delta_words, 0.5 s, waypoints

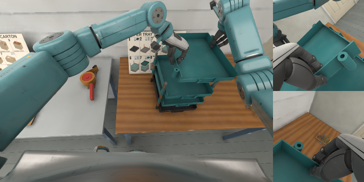R 397 338 507, -12 96 24, 99 10 9, 0, tips 16 40 124, 25 53 126, 7 53 124. L 170 336 383, 8 100 2, -99 9 -6, 0, tips 14 -40 124, 23 -53 125, 6 -53 125. Base. Camera 673, 0 83 56, 100 0 0

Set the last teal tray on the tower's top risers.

R left 8 down 1 near 1 tipaway 0t502515494i497491497m499495498 L left 7 down 1 near 1 tipaway 0t502485495i499507497m499506497 B500500500
